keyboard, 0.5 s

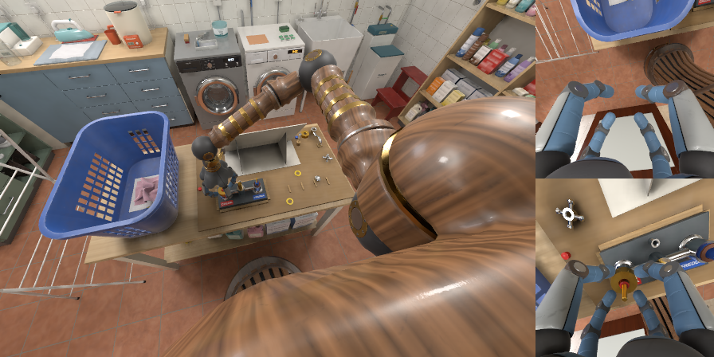R -205 732 394, 1 100 0, 61 0 -79, 54, tips 0 -37 179, 36 0 178, 0 37 179, -37 0 179. L -585 338 16, 0 100 0, 67 0 74, 60, tips 0 40 178, 40 0 178, 0 -40 179, -40 0 178. Base. Head -28 58. Camera 1644, 0 85 52, 100 0 0

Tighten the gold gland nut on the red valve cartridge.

R> f4 q50
